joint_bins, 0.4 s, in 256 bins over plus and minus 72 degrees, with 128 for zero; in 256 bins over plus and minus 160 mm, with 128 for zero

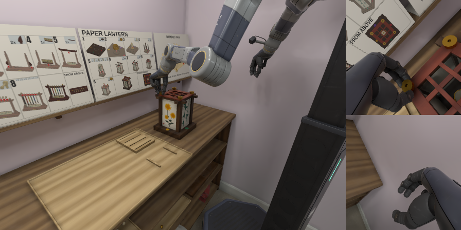R joints -97 76 139 132 -24 -33 -30, 303 -198 328, 0 0 -100, 83 -56 0, 34, tips 15 23 125, 24 71 126, 6 71 125, -10 40 67, -21 39 60. L joints 66 25 -78 84 11 -55 22, 521 271 230, 0 1 -100, -99 -13 0, 15, tips 17 -31 124, 24 -63 126, 6 -58 124, -10 -40 60, -21 -39 54. Torso joints 835. Base. Camera -255 693 498, 76 -49 -41, -53 -85 3

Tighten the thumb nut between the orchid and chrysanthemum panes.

128 127 128 128 129 127 128 90 128 128 128 128 128 128 128 128 128 128 128 128 128 128 128 132 135 123 126 148 133 106 0 128 126 126 127 131 126 128 127 128 129 127 127 128 127 126 128 128 128 128
